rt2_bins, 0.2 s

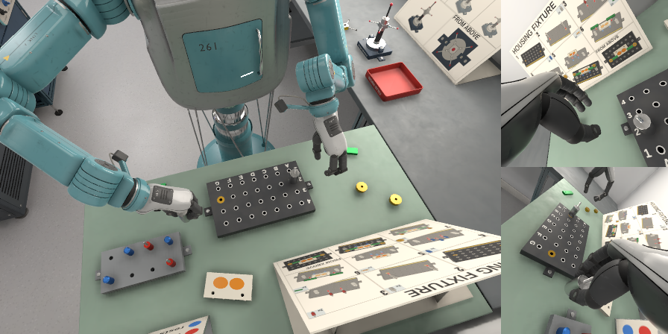R 485 -194 109, 1 0 -100, 24 97 0, 19, tips 15 25 124, 23 59 125, 7 59 125. L 453 169 119, 5 0 -100, -97 -25 -5, 35, tips 15 -22 124, 24 -72 125, 6 -72 125. Base. Camera 759 -77 719, -50 9 -86, 25 97 -4

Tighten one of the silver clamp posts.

0 111 161 127 128 128 150 245 128 128 128 128 128 128 128 128 128 121 102 117 127 133 157 162 128 128 128 128 128 128 128 128 128 128 128 128
